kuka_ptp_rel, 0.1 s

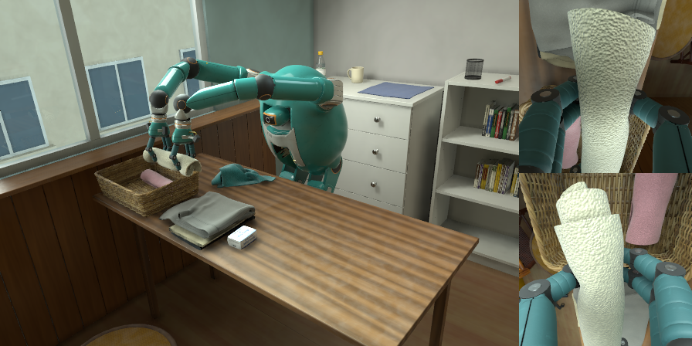R joints 125 47 -113 66 117 -65 -150, 656 -173 957, 18 1 -98, -98 -10 -18, 18, tips 0 -20 144, 12 15 146, -12 14 146. L joints 127 18 -111 42 -59 73 50, 648 -19 958, 18 2 -98, 98 11 18, 13, tips 0 20 145, 12 -11 146, -12 -11 146. Torso joints 435. Base. Camera 1447 1271 1557, -62 -67 -40, -71 70 -6

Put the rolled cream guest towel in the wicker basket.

R: PTP_REL {A1 0.04, A2 -0.05, A3 -0.01, A4 0.02, A5 -0.01, A6 -0.02, A7 0.07}
R: GRIP(2.8)
L: PTP_REL {A1 0.03, A2 0.15, A3 -0.01, A4 0.24, A5 -0.01, A6 -0.08, A7 0.06}
L: GRIP(0.3)
SET_base({forward 2.8, left -13.7, turn_left -0.11})
